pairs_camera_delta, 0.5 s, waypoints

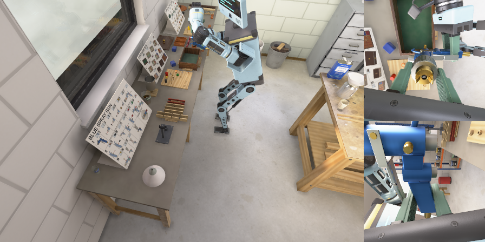R 187 -685 1826, -11 83 -54, -24 51 83, 28. L 113 -785 1746, 0 60 80, 87 40 -29, 44. Base. Camera 2079, 1 -61 -79

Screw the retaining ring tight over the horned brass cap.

R: position x=+0 y=-2 z=-1 rotation rx=-0.1 ry=-0.3 rz=+0.3 grip=-28 | L: position x=+0 y=+1 z=+2 rotation rx=-0.5 ry=+35.9 rz=+48.0 grip=-7 | base forward=+0 left=+0 turn_left=+0.0
